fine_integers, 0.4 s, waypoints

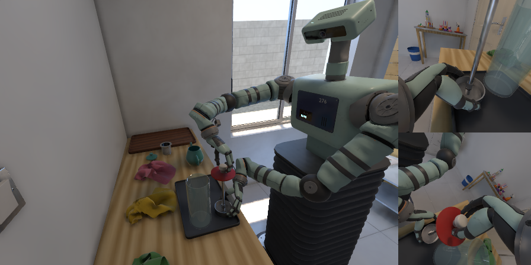R 495 45 220, 1 0 -100, -39 92 0, 38, tips 13 14 105, 18 64 106, 3 65 105. L 493 46 25, 81 9 -58, 11 -99 0, 63, tips 12 -3 105, 17 -78 105, 3 -79 105. Base. Camera 690 562 592, -20 -90 -39, -97 24 -6
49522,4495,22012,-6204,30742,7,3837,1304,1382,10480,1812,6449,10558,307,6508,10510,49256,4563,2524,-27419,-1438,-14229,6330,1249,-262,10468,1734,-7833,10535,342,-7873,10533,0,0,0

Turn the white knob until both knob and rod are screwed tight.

49432,4650,22077,-14004,28052,116,3825,1308,1384,10484,1813,6445,10560,309,6494,10507,49226,4656,2546,-27412,-1438,-14244,4866,1374,-2727,10248,1679,-6549,10567,342,-6824,10422,-4,9,2
